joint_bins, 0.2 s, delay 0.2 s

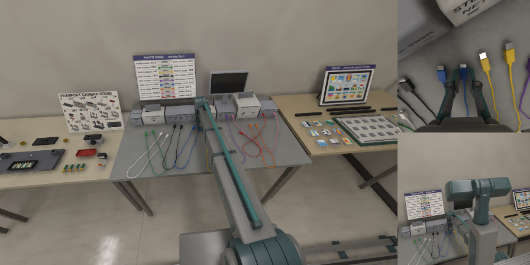R joints -6 85 130 173 -1 -84 30, 814 77 870, 3 -2 -100, -41 -91 0, 17. Torso joints 669. Base. Camera 34 162 1659, 68 -7 -73, -10 -100 0

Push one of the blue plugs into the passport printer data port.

128 132 128 128 128 124 128 0 128 128 128 128
